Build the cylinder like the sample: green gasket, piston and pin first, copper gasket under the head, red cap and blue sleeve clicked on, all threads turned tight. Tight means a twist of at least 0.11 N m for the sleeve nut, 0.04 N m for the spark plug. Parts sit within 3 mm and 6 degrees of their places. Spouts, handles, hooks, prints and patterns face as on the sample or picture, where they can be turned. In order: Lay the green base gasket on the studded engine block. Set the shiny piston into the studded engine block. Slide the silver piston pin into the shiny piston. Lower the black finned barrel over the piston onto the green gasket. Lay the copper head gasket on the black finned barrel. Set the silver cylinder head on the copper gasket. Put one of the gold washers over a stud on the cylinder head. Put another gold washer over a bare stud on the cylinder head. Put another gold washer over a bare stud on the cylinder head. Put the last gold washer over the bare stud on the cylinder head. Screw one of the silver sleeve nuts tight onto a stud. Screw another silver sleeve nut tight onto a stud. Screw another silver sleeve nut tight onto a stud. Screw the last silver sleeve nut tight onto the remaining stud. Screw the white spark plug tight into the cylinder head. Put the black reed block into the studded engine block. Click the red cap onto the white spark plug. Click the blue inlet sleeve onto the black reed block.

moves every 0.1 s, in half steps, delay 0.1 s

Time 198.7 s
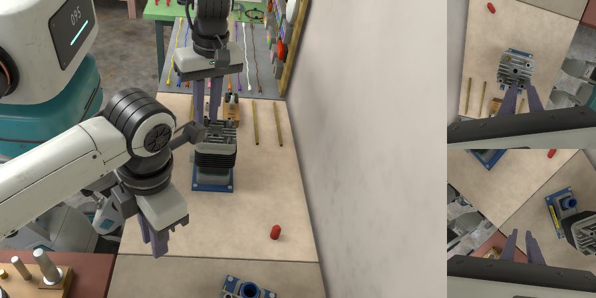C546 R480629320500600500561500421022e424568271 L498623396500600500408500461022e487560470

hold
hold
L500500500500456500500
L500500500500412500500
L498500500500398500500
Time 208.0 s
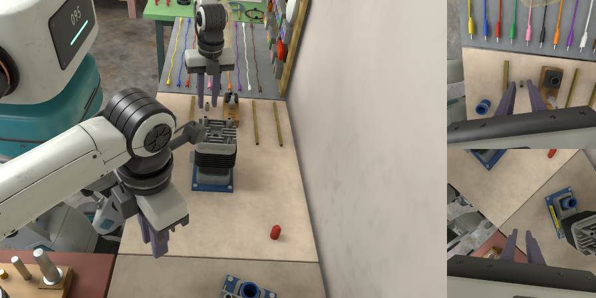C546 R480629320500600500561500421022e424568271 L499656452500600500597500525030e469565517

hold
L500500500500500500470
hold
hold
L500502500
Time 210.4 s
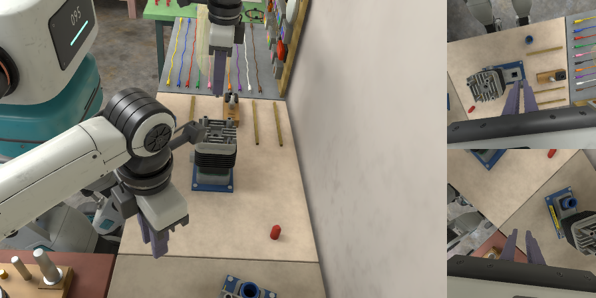C546 R480629320500600500561500421022e424568271 L505617416500600501499499600010e478541485

L511476436498432499500
L511480436500432500500
L513484437500434500500
L513488437500434498500
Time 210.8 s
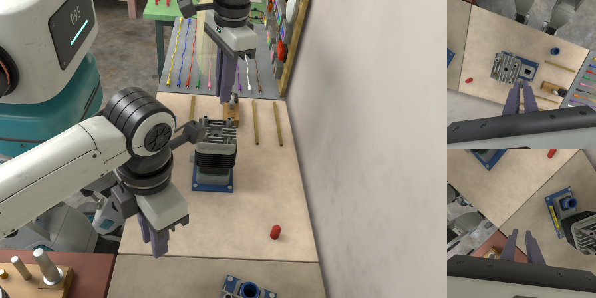C546 R480629320500600500561500421022e424568271 L507611402499600500449499586010e478536470

L511494437500432498500
L509508438500434498500
L511522444498440499500
L509532461498458500500
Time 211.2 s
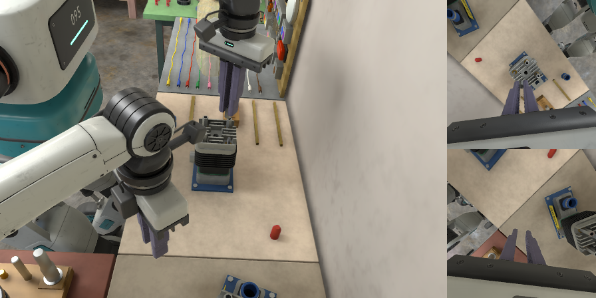C546 R480629320500600500561500421022e424568271 L510610387500600501413500549010e476536454

L503534481500480500500
L501522494500492498500
hold
hold
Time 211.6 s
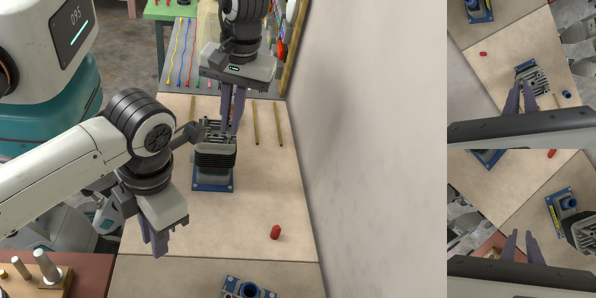C546 R480629320500600500561500421022e424568271 L511617382500600500405500530010e477540448

hold
L502504500
L502508500500502502500
L502510500
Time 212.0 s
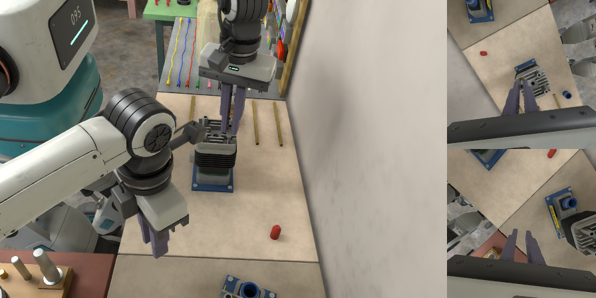C546 R480629320500600500561500421022e424568271 L511617382501600500405500530010e477540448

L500508500
L500508500
L500508500
hold
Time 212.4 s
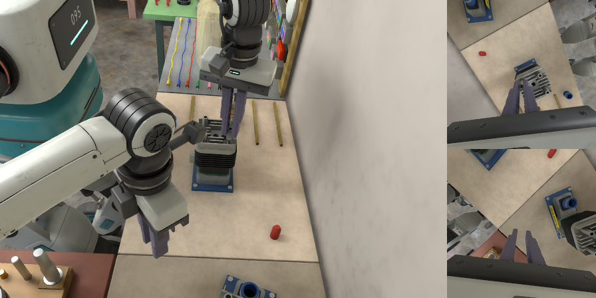C546 R480629320500600500561500421022e424568271 L511619382500600500405500531010e477541448

hold
hold
L500506500
L500510500
L500512500
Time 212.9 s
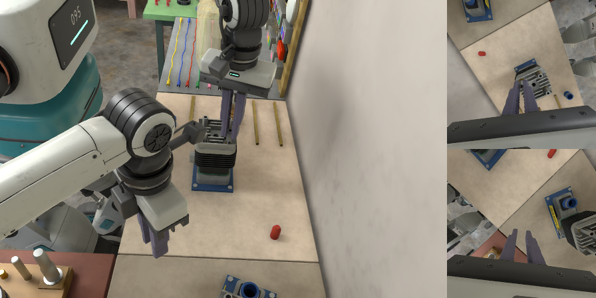C546 R480629320500600500561500421022e424568271 L511620382500600500405500531010e477541448

L500512500500508500500
L500508500500546500500
L500502498498586500500
L500502498498604500500
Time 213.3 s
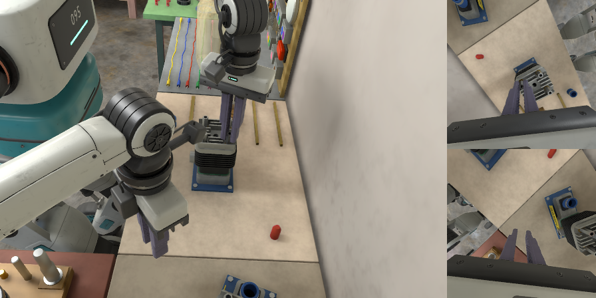C546 R480629320500600500561500421022e424568271 L511622382500600501411500545010e478543448

L500502498498608500500
L500502498500608500500
L500502498500608500500
L500502498499610502500
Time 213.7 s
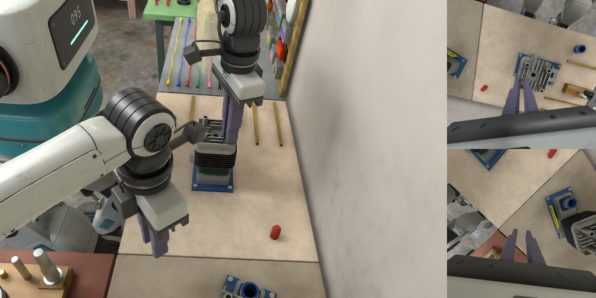C546 R480629320500600500561500421022e424568271 L511622382500600501471500596010e481547450

L500502498500610502500
L500502498500608500500e505512503
L500502498500608500500
L500502498500608500500
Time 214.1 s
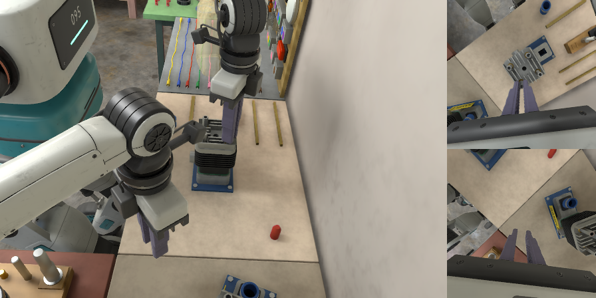C546 R480629321500600500561500421022e424568271 L511622382500600500551500586010e482550451

L500502498500608502500
L500502498500608502500
L500502498500608500500
L500502498500606500500
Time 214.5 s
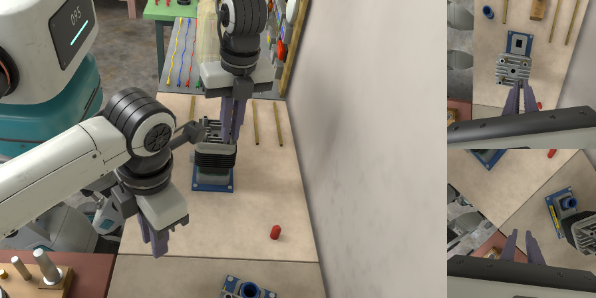C546 R480629320500600500561500421022e424568271 L511622382500600500598500520010e484554452

L500502498500606500500
L500502498500608500500
L500502498500608500500
L500502498500608500500
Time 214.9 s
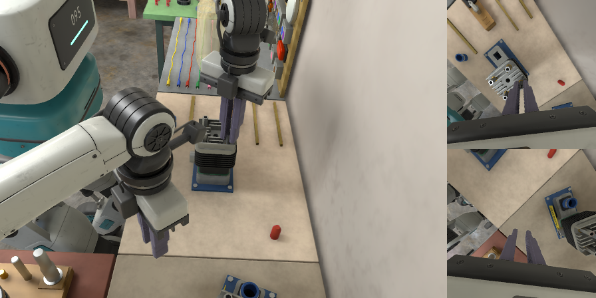C546 R480629321500600500561500421022e424568271 L511622382500600500581500441010e485557452

L500502498500608500500
L500502498500608500500e501504498
L500502498500608500500
L500502498500608500500
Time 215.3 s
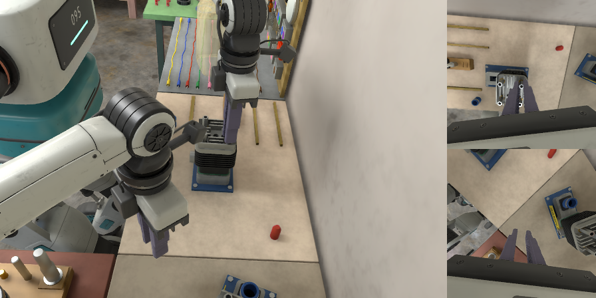C546 R480629321500600500561500421022e424568271 L511622382500600500511500401010e485559452

L500502498500604500500
L500502498500586500500
L500502498500564500512
L500502498500538500500
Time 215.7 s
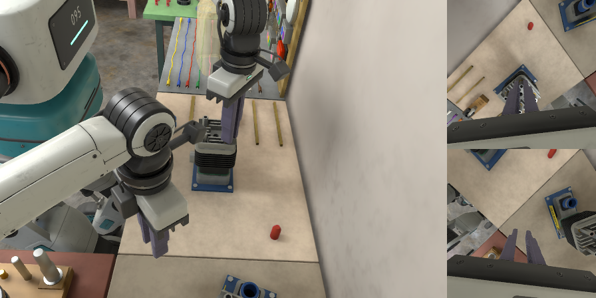C546 R480629321500600500561500421022e424568271 L511622382500600500440500420010e486561452

L500502498500516500500
hold
hold
hold
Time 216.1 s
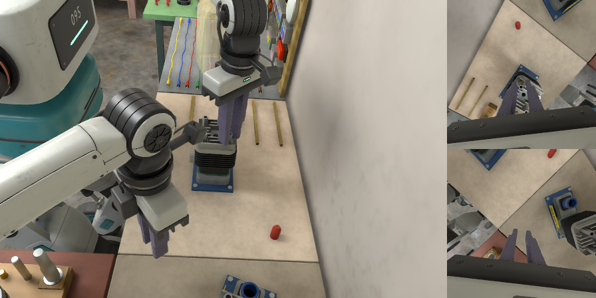C546 R480629320500600500561500421022e424568271 L511623382500600500426500432022e486561452

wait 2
L500500500500456500500
L502500500500414500500
L500500502500402500500
L500500500500402500500
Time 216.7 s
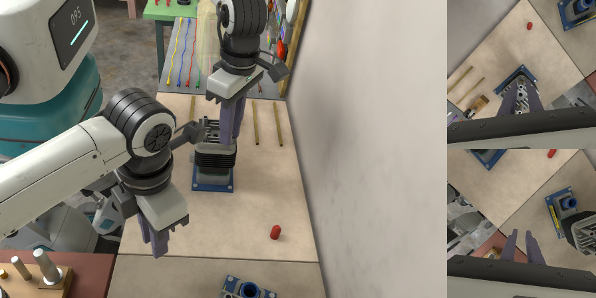C546 R480629320500600500561500421022e424568271 L511623382500600500452500412022e485561452

L500498500500400500500
L500498500500400500500
L500500500500400500500e496484499
L500502500500400500500
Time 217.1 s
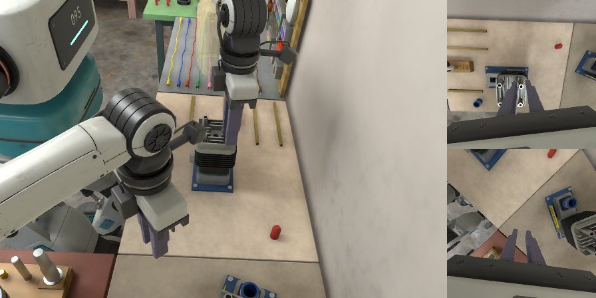C546 R480629320500600500561500421022e424568271 L511622382500600500526500404022e485559452

L500500500500400500500
L500500500500400500500
L500500500500400500500
L500500500500402498500
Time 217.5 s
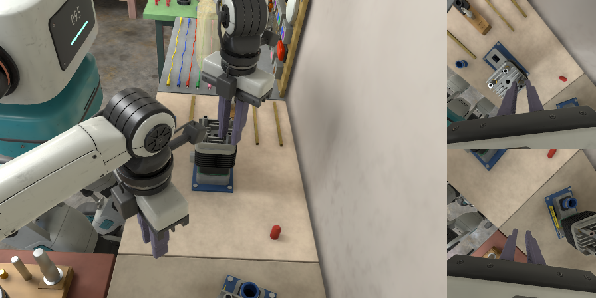C546 R480629320500600500561500421022e424568271 L511623382500600500586500450022e484556452

L500498498500402498500
L500500500498400500500
L500500500498400500500
L500500500500400500500
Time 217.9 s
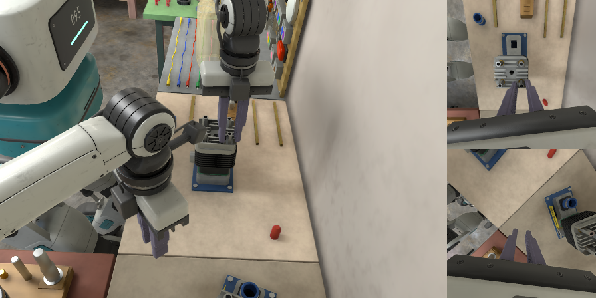C546 R480629320500600500561500421022e424568271 L511623382500600500597500524022e484554452

L500500500500400500500e493480496
L500500500500400500500
L500500500500402500500
L500500500500402500500
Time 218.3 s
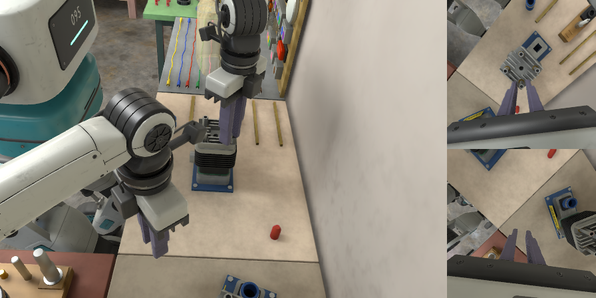C546 R480629320500600500561500421022e424568271 L511623382500600500553500585022e482550451

L500498500500400500500
L500500500500400500500
L500500500500400500500
L500500500500400500500
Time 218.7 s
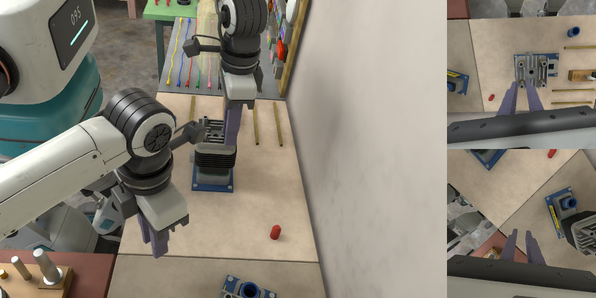C546 R480629320500600500561500421022e424568271 L511623382500600500479500598022e481547450

L498500500500400500500
L500500500500404500500
L500500500500420500500
L500500500500440500478
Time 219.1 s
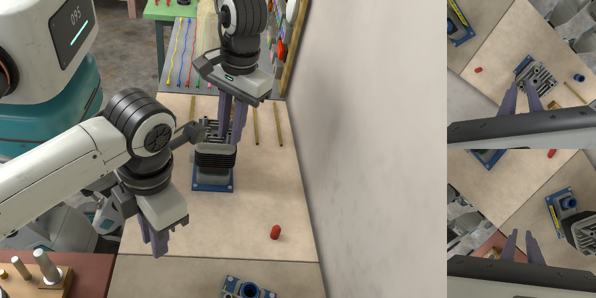C546 R480629320500600500561500421022e424568271 L511623382500600500418500557022e479544449

L500500500500466500500
L500500500500488500500
hold
L500500500500510500500
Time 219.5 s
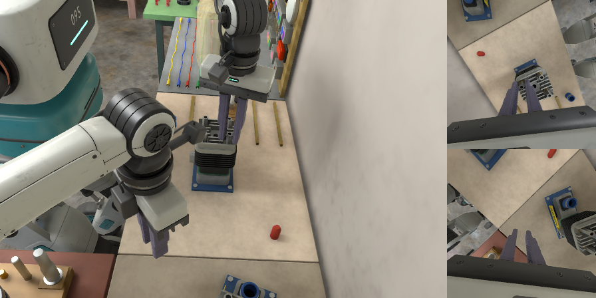C546 R480629320500600500561500421022e424568271 L511623382500600500405500530011e478543448

L500500500500548500500
L500500500500584500500
L500500500500598500500
L500500500500602500500e505510505
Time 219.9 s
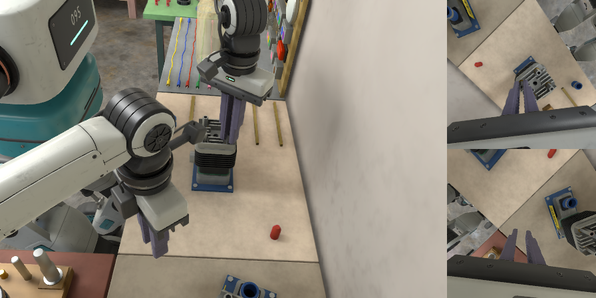C546 R480629320500600500561500421022e424568271 L511623382500600500421500561010e479545449

L502500500500602500500
L502500500500602500500
L502500500500602500500
L502500500500602500500
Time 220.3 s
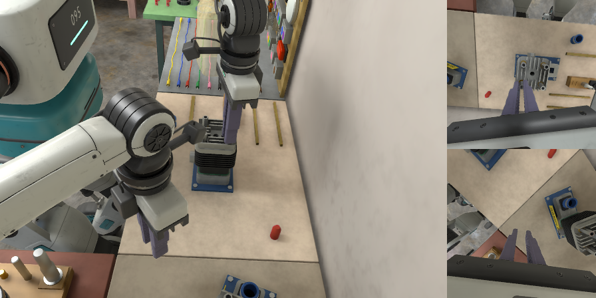C546 R480629320500600500561500421022e424568271 L511623382500600500487500599010e481548450

L501500498500602500500
L501500498500602500500
L501500498500602500500
L501500498500602500500
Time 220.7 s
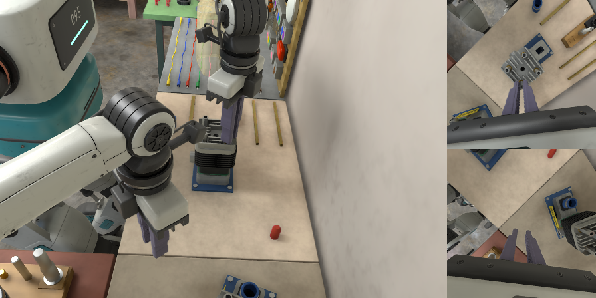C546 R480629321500600500561500421022e424568271 L511623382500600500561500579010e483551451

L501500498500602500500
L501500498500602500500
L501500498500602500500
L501500496500602500500
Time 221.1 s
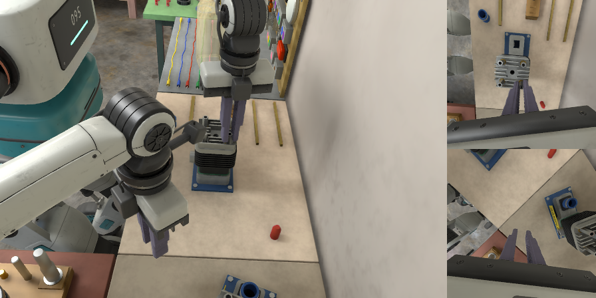C546 R480629321500600500561500421022e424568271 L511623382500600500599500513010e484555452

L499500496500602500500
L499500496500602500500
L499500496500602500500
L499500496500602500500
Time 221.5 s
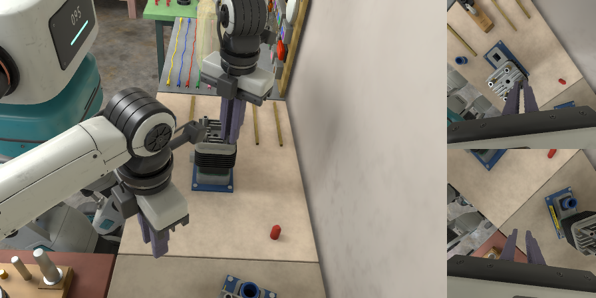C546 R480629321500600500561500421022e424568271 L511623382500600500579500439010e485557452

L500500498500602500500e501502498
L500500498500602500500
L500500498500602500500
L498500499500602500500
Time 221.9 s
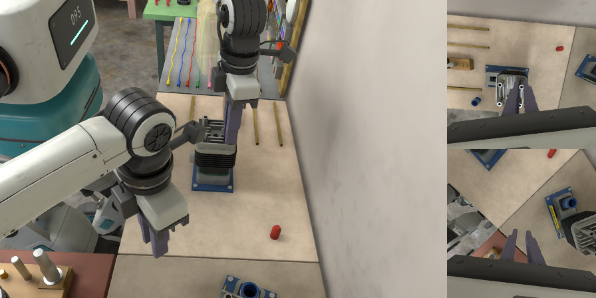C546 R480629320500600500561500421022e424568271 L512623382500600500512500401010e485559452

L498500499500602500500
L498500499502600500500
L498500499502582500500
L500500500500560500512
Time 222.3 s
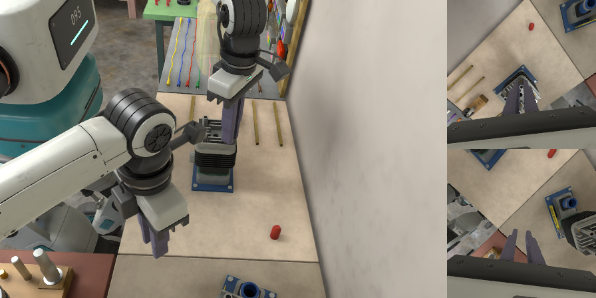C546 R480629320500600500561500421022e424568271 L511623382500600500439500421010e486561452

L500498500500536500500
L500498500502514500500
L500498500500504500500
L500500500
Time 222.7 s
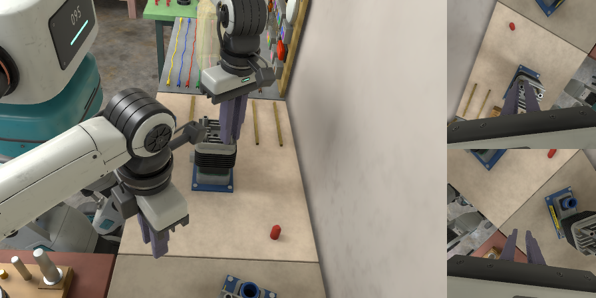C546 R480629320500600500561500421022e424568271 L511623382500600500418500443022e486561452

hold
hold
hold
hold
L500500500500458500500
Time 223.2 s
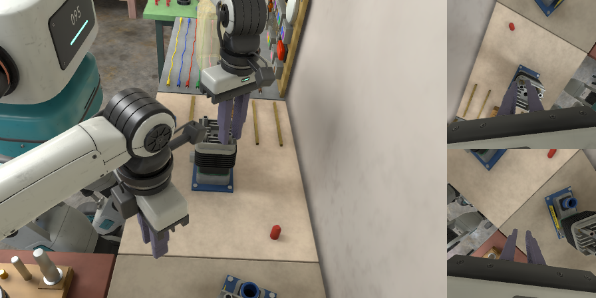C546 R480629320500600500561500421022e424568271 L511623382500600500418500443022e486562452

L500500500500414500500
L500500500500400500500
L500500500500400500500
L500500500500400500500
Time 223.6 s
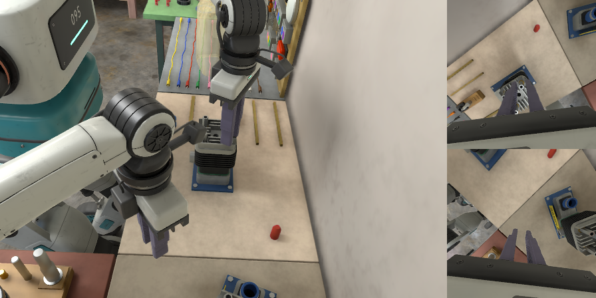C546 R480629320500600500561500421022e424568271 L511623382500600500466500406022e486561452

L500500500500402500500
L500500500498402500500e498488500
L500500500498400500500
L498500500500400500500
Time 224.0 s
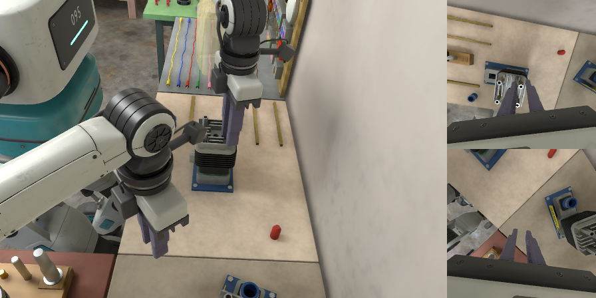C546 R480629320500600500561500421022e424568271 L511623382500600500540500408022e485559452

L500500500500400500500
L500500500500400500500
L500500500500400500500
L500500500498400500500
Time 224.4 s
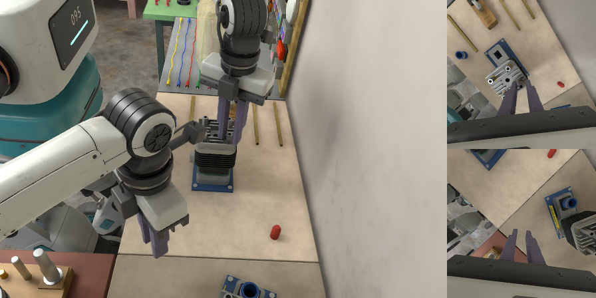C546 R480629320500600500561500421022e424568271 L511623382500600500593500463022e484557452

L500500500498402500500e496482501
L500498500500402500500
L500500500500400500500
L500500500500400500500
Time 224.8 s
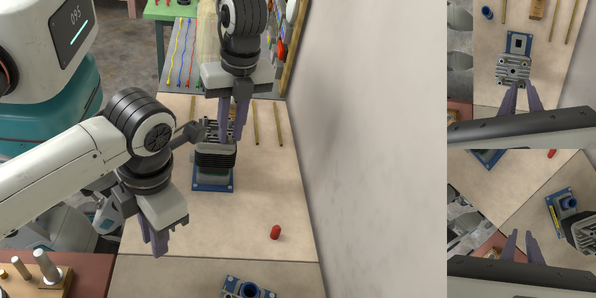C546 R480629320500600500561500421022e424567271 L511623382500600500593500538022e484553452

L500500500500400500500
L500500500500400500500
L500500500500400500500
L500500500500402500500
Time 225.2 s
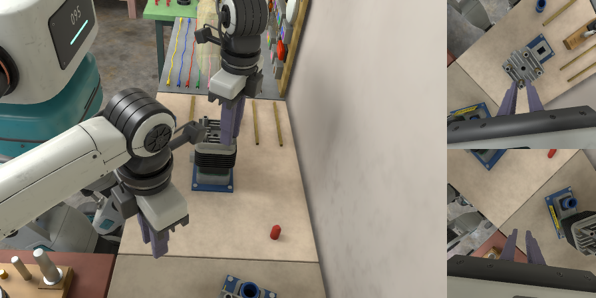C546 R480629320500600500561500421022e424567271 L511623382500600500540500592022e483551451

L500500500500402500500
L500500500500400500500
L498500500500400500500
L500500500500400500500e487478491
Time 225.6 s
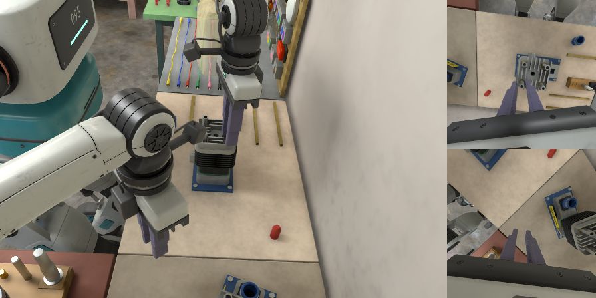C546 R480629320500600500561500421022e424567271 L511623382500600500465500594022e481548450

L500500500500404500500
L500498500500420500500
L500500500500440500478
L500500500500466500500
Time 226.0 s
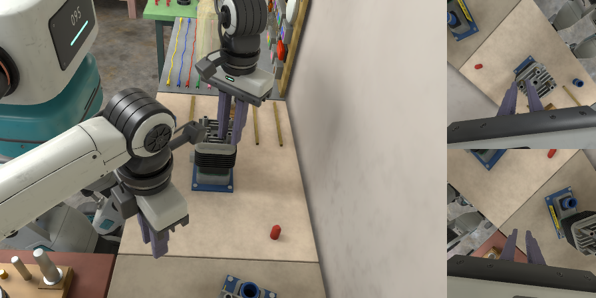C546 R480629320500600500561500421022e424568271 L511623382500600500412500548022e479543449

L500500498500486500500
L500500500500498500500
L500500502500512500500
L500500502500550500500
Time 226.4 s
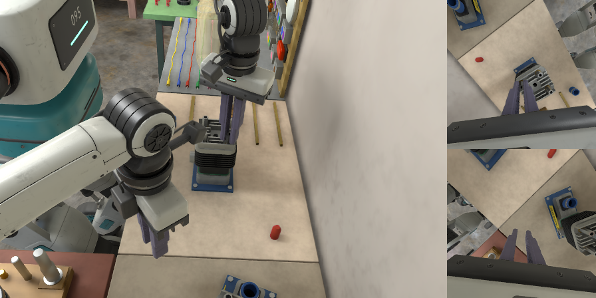C546 R480629320500600500561500421022e424568271 L511623382500600500410500544010e479543448

L500500500500588500500
L502500500500604500500
L502500500500606500500
L502500500500606500500
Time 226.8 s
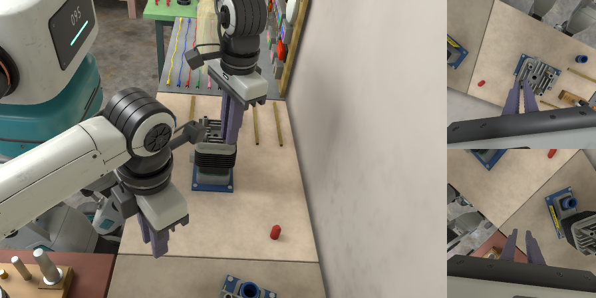C546 R480629321500600500561500421022e424568271 L511623382500600500456500590010e480546450

L502500500500608500500
L502500500500608500500
L502500500500606500500
L501500498500606500500
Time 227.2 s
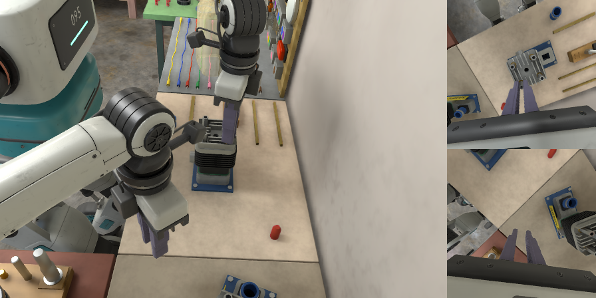C546 R480629321500600500561500421022e424568271 L511623382500600500537500593010e482550451

L501500498500608500500
L501500498500608500500
L501500498500608500500
L501500496500608500500
